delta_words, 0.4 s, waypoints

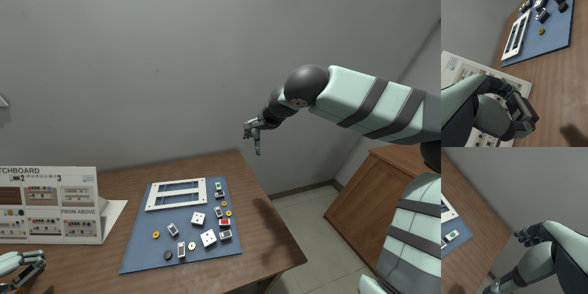R 107 286 415, 0 100 0, -26 0 97, 81, tips 13 -10 103, 18 89 104, 3 90 105, -11 90 102. L -518 511 119, -4 99 12, -48 8 -87, 38, tips 13 -15 104, 20 -65 105, 5 -64 105, -8 -36 47. Base. Camera 1413, 0 59 81, 100 0 0

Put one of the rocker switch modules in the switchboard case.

R right 0 L left 111 down 2 near 26 tipaway 2 ccw 27 tipleft 2 close 15t501487498i499507499m500507498r500500500 B500500500
